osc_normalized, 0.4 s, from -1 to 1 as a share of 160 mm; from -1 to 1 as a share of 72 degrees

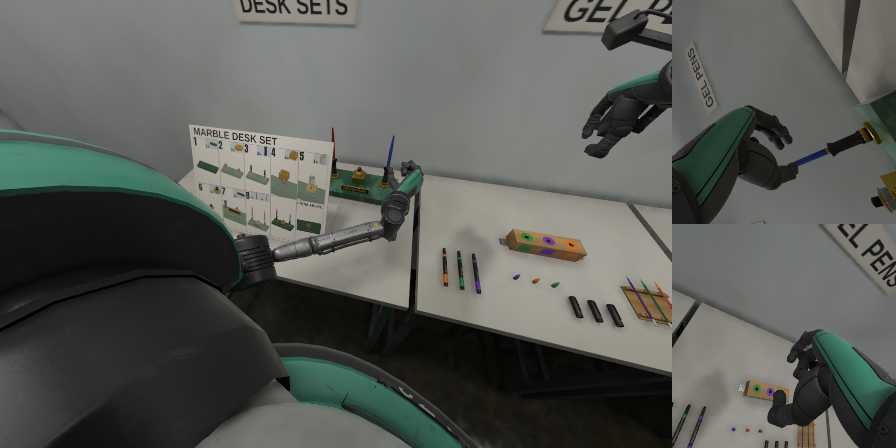R 630 -110 334, 0 -1 -100, 100 9 -1, 26, tips 16 18 107, 16 76 108, 6 43 75, -10 40 66, -22 39 60. L 638 218 144, 66 75 1, -75 66 -12, 26, tips 15 -26 125, 24 -67 125, 6 -67 125, -10 -40 66, -21 -39 60. Base. Head 35 49. Camera 76 45 564, 51 38 -77, 57 -82 -2

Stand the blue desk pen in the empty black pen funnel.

[0.000, 0.000, 0.000, 0.000, 0.000, 0.000, 0.44, 0.000, 0.000, 0.000, 0.000, 0.000, 0.000, 0.000, 0.000, 0.000, 0.000, 0.000, 0.000, 0.000, 0.000, 0.000, -0.299, -0.242, 0.230, 0.000, 0.000, 0.000, 0.47, 0.000, 0.000, 0.000, 0.000, 0.000, 0.000, 0.000, 0.000, 0.000, 0.000, 0.000, 0.000, 0.000, 0.000, 0.000, 0.000, 0.000, 0.000, 0.000, 0.000]
